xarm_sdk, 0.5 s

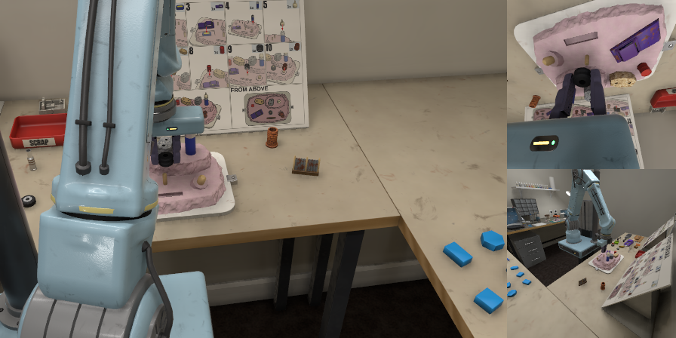R 128 415 92, 0 0 -100, -100 0 0, 25. Camera 134 -321 631, 17 77 -61, 98 -18 4
arm.set_servo_cartesian([128.0, 415.0, 91.9, 179.8, 0.3, -89.8])
arm.set_gripper_position(293)

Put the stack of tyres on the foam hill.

arm.set_servo_cartesian([123.8, 416.7, 81.3, 179.7, 0.3, -89.9])
arm.set_gripper_position(237)
